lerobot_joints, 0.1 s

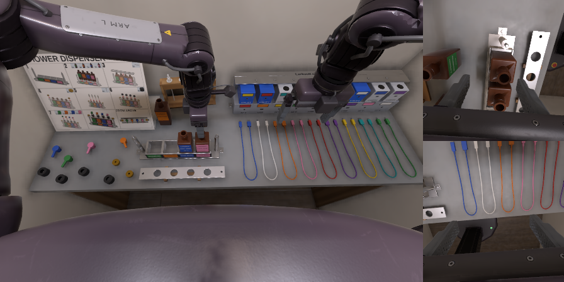R joints -39 130 41 122 -69 22 152, 413 -253 268, 0 0 -100, 0 -100 0, 110. L joints 105 14 -115 95 -67 12 81, 466 29 166, 0 0 -100, -100 -1 0, 72. Torso joints 805. Base. Camera 120 -2 678, 48 -1 -88, -1 -100 0
{"right_j1.pos": -38.6, "right_j2.pos": 129.8, "right_j3.pos": 40.8, "right_j4.pos": 121.7, "right_j5.pos": -68.9, "right_j6.pos": 22.5, "right_j7.pos": 152.1, "right_grip.pos": 100, "left_j1.pos": 104.9, "left_j2.pos": 14.0, "left_j3.pos": -115.5, "left_j4.pos": 94.9, "left_j5.pos": -66.7, "left_j6.pos": 12.3, "left_j7.pos": 80.9, "left_grip.pos": 65, "t1.pos": 805.1, "forward.pos": 0.0, "left.pos": 0.0, "turn_left.pos": 0.0}

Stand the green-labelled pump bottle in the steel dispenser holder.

{"right_j1.pos": -38.7, "right_j2.pos": 129.9, "right_j3.pos": 40.8, "right_j4.pos": 121.5, "right_j5.pos": -68.9, "right_j6.pos": 22.5, "right_j7.pos": 152.0, "right_grip.pos": 100, "left_j1.pos": 105.1, "left_j2.pos": 11.0, "left_j3.pos": -116.8, "left_j4.pos": 84.2, "left_j5.pos": -67.4, "left_j6.pos": 16.9, "left_j7.pos": 75.3, "left_grip.pos": 65, "t1.pos": 805.1, "forward.pos": 0.0, "left.pos": 0.2, "turn_left.pos": 0.0}
